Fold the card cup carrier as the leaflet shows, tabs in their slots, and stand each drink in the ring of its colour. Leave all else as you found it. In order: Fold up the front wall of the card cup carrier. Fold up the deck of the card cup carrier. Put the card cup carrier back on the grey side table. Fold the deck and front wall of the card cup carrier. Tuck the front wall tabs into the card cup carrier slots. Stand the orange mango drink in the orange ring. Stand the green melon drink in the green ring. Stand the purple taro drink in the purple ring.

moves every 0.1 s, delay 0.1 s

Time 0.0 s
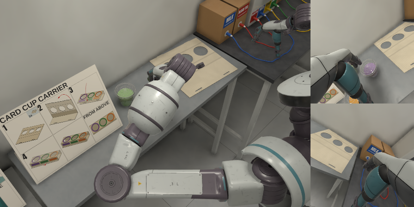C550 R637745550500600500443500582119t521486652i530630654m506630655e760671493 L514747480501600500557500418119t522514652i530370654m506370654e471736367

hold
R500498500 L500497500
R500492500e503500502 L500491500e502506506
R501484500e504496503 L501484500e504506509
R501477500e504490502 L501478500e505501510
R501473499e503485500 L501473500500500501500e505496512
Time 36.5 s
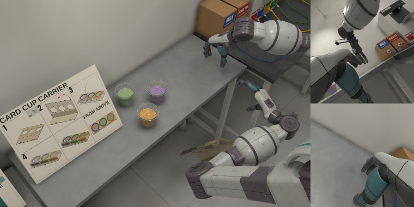C550 R578765549503600496441505580082t522507653i530609655m506609654e705734522 L613784504451557565534582454119t522514652i530370653m506369655e550785395

R502499499
hold
R501499499
hold
hold
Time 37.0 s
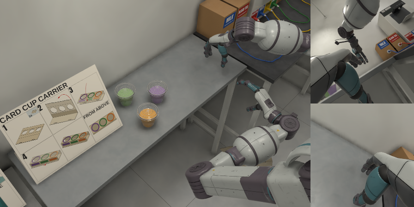C550 R579764548503600496441505580082t522507653i530609655m506609654e706734522 L613784504451557565534582454119t522514652i530370653m506369654e550785395

hold
hold
hold
hold
hold
B498500500
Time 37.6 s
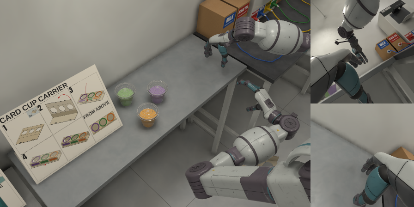C550 R579764548503600496441505580082t522507653i530609655m506609654e706734522 L613784504451557565534582454119t522514652i530370653m506369654e550785395

B497500500
hold
B499500500
B498500500
B497500500
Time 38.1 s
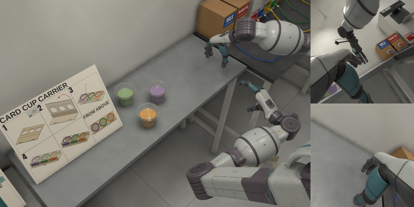C550 R579764548503600496441505580082t522507653i530609655m506609654e706734521 L613784504451557565535582454119t522514652i530370653m506369654e551785394

B497500500
B496500500
B495500500
B494500500
B493500500
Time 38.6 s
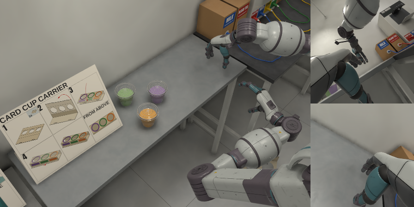C550 R581764546503600496441505580082t522507653i530609655m506609654e708734519 L615784502451557565535582454119t522514652i530370653m506369654e552785392

B492500500
B492500500
B491500500
B491500500
B490500500
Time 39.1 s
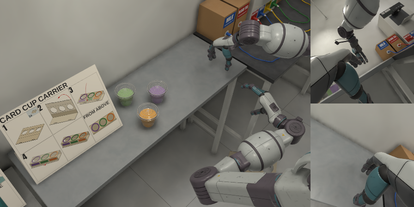C550 R584764542503600496441505580082t522507653i530609655m506609654e710734515 L618784498451557565534582454119t522514652i530370653m506369654e555785389

B490500500
B490500500
B489500500
B489500500
B489500500
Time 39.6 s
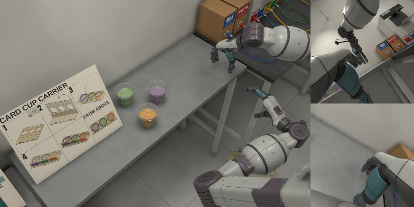C550 R587764537503600496441505580082t522507653i530609655m506609654e714734511 L621784493451557565534582454119t522514652i530370653m506369654e558785384

B489500500
B489500500
B489500500
B490500500
B490500500
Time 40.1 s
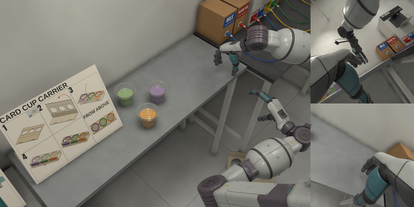C550 R590764533503600496441505580082t522507653i530609655m506609654e717734506 L624784489451557565534582454119t522514652i530370653m506369654e561785379

B490500500
B491500500
B492500500
B492500500
B492500500
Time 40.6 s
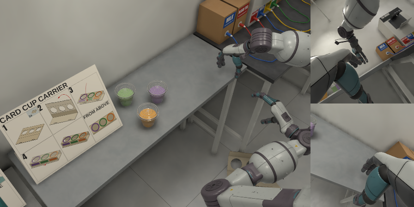C550 R593764529503600496441505580082t522507653i530609655m506609654e720734502 L627784485451557565534582454119t522514652i530370653m506369654e564785376

B493500500
B495500500
B496500500
B496500500
B497500500
